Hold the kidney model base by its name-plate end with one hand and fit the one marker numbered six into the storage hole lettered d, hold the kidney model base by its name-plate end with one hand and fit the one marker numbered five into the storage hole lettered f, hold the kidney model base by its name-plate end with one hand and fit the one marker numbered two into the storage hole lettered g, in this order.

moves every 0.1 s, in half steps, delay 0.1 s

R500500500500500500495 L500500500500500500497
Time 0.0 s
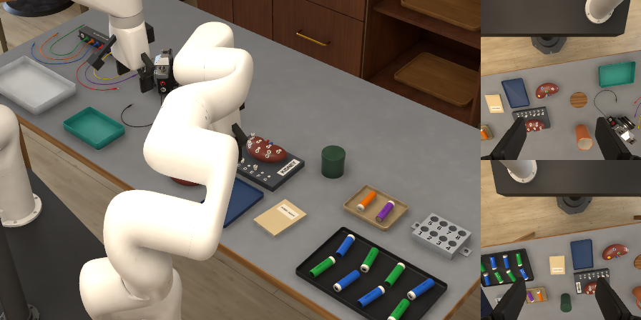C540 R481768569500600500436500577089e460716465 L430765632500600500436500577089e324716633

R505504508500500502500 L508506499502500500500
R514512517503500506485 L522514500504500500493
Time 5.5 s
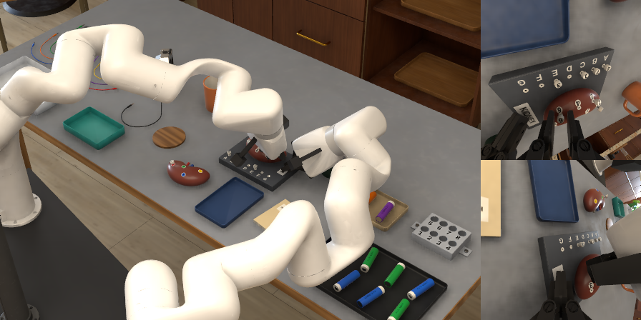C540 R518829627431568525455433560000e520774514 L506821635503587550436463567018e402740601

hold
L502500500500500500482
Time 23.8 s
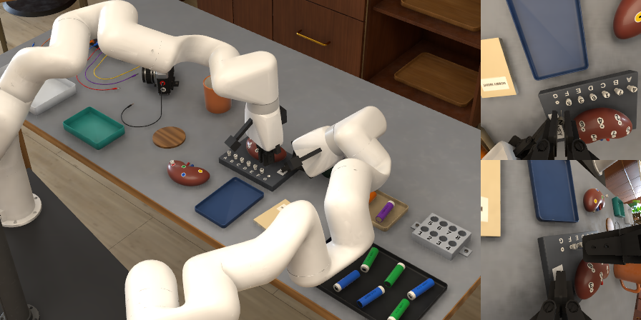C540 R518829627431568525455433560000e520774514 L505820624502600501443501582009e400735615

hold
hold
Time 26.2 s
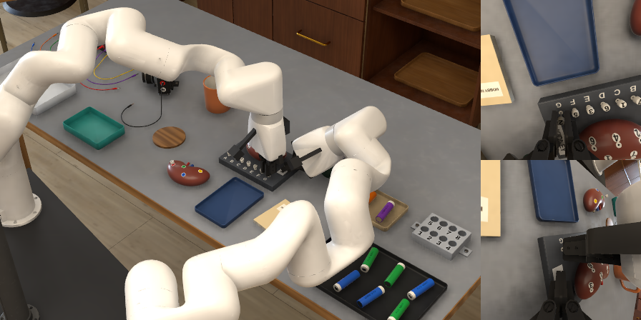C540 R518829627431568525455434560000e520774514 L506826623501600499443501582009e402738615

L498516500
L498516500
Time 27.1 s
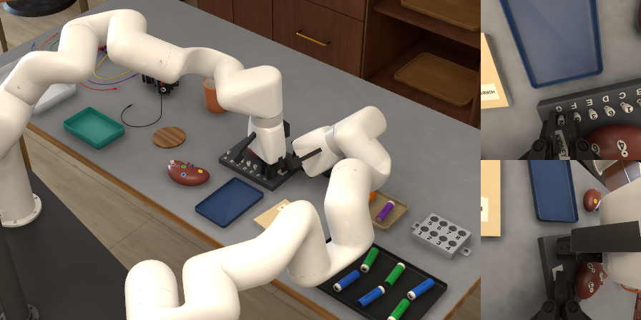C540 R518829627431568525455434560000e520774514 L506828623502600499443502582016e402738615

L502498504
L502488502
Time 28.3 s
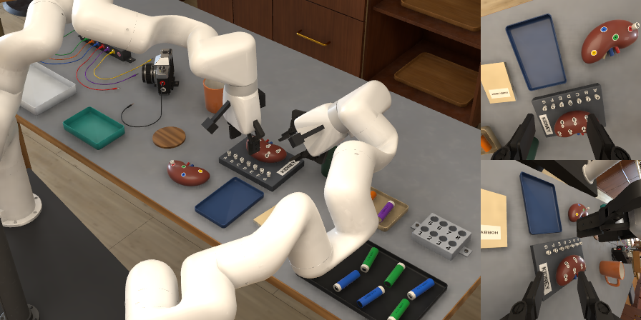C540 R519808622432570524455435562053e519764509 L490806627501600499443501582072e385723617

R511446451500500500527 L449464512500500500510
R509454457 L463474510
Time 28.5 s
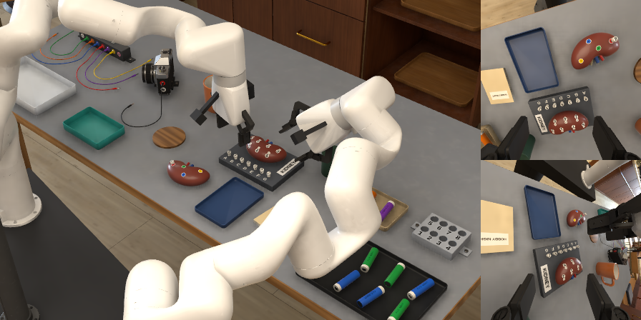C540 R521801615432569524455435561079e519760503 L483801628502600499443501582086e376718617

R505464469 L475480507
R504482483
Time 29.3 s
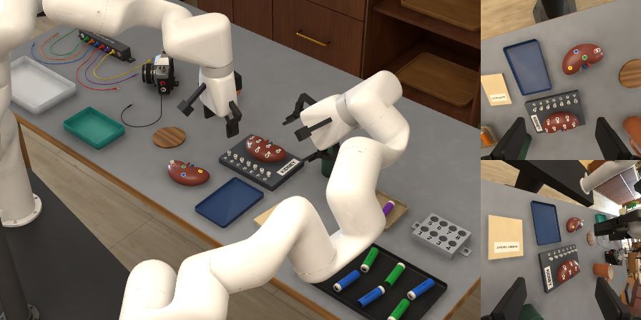C540 R522795610432570524455435561089e518758500 L478797630502600499443501582089e373716618

hold
L502500500
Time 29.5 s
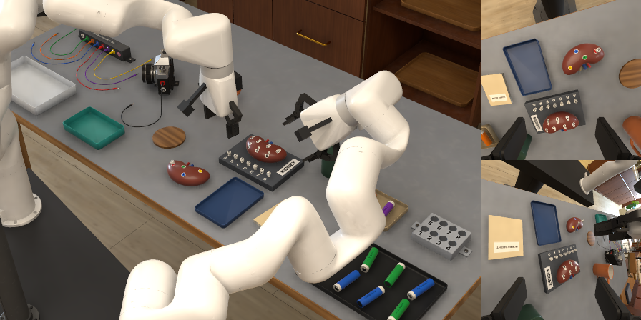C540 R522795610432570523455435561089e518758500 L478797630502600499443501582089e373716618

hold
hold
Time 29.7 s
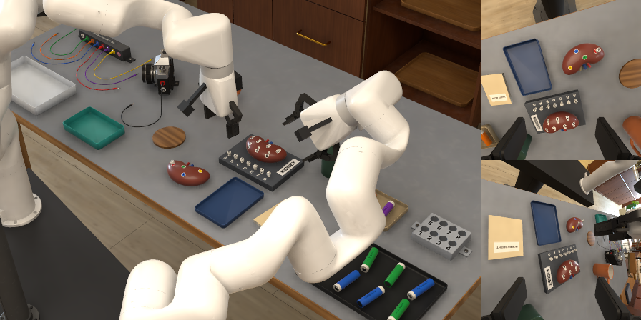C540 R522795610432570523455435561089e518758500 L478797630502600499443501582089e373717618

hold
hold
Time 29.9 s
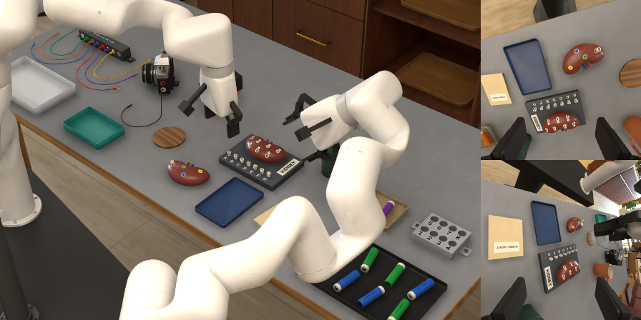C540 R522795610432570523455435561089e518758500 L478797630502600499443501582089e373717618

done
